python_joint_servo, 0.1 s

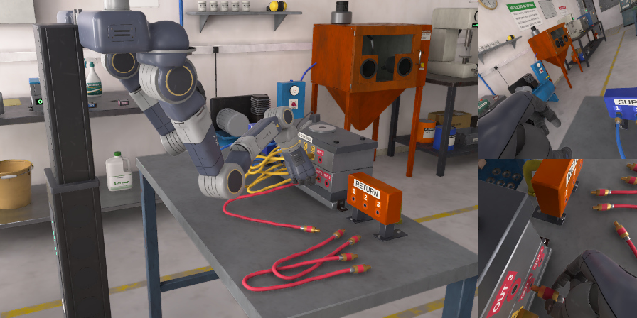R joints -8 31 -18 78 -8 -91 132, 577 -71 930, 48 45 -75, -2 -85 -53, 4, tips 16 33 124, 16 59 125, 7 45 63, -10 43 56, -22 42 51. L joints -5 34 65 116 5 -84 -25, 448 472 1087, 42 1 -91, -72 -61 -34, 19, tips 15 -23 124, 15 -71 126, 7 -44 74, -10 -41 66, -22 -39 59. Torso joints 680. Base. Camera -255 -1199 1445, 44 84 -31, 89 -46 0
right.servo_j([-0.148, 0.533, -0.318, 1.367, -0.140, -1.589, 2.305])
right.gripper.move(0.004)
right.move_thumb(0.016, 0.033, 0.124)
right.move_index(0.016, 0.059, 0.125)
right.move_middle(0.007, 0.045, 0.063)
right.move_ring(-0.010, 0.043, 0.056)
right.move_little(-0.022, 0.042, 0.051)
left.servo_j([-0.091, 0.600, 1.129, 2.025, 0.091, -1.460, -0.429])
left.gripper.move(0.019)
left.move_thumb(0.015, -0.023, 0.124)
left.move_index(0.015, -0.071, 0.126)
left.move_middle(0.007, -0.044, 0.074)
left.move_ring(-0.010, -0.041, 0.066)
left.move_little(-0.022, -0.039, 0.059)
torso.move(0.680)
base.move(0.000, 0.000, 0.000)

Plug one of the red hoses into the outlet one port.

right.servo_j([-0.146, 0.533, -0.318, 1.367, -0.138, -1.589, 2.301])
right.gripper.move(0.000)
right.move_thumb(0.018, 0.042, 0.122)
right.move_index(0.018, 0.049, 0.122)
right.move_little(-0.021, 0.041, 0.052)
left.gripper.move(0.020)
left.move_middle(0.007, -0.044, 0.075)
left.move_little(-0.022, -0.039, 0.060)
